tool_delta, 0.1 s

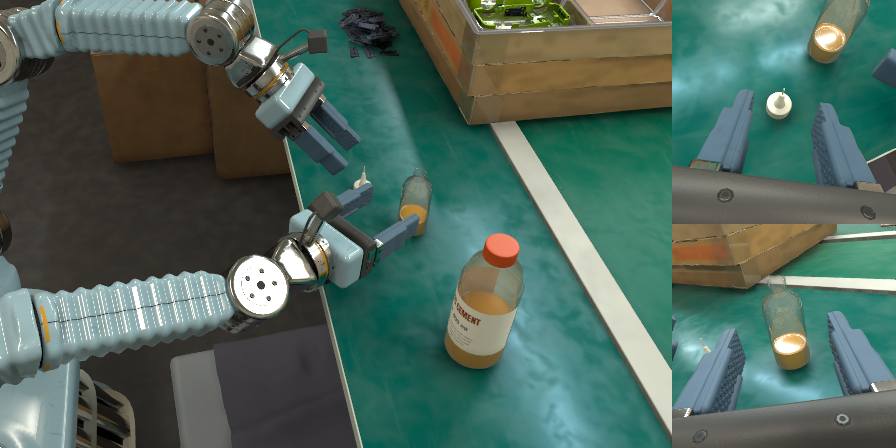R 89 614 662, 70 9 71, 71 0 -70, 66. L 35 620 786, 72 65 -24, -32 0 -95, 47. Camera 1435, 3 69 72, 100 -4 0

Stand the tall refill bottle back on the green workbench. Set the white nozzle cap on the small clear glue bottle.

R499500506 L499499504500500500499
